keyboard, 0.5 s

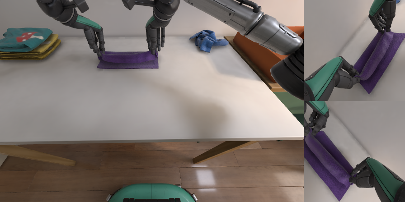R 5 238 443, 3 100 -7, -30 7 95, 0, tips 18 40 126, 22 57 127, 2 47 126, -13 47 121, -28 49 109. L -214 239 431, -2 100 -5, -37 -6 -93, 0, tips 17 -37 125, 23 -53 126, 7 -51 127, -13 -47 122, -28 -49 110. Base. Head 0 32. Camera 1087, 0 80 59, 100 0 0

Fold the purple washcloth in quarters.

R> a2 r33 w38 i7 q1 j2 L> d3 r42 w41 i7 l3
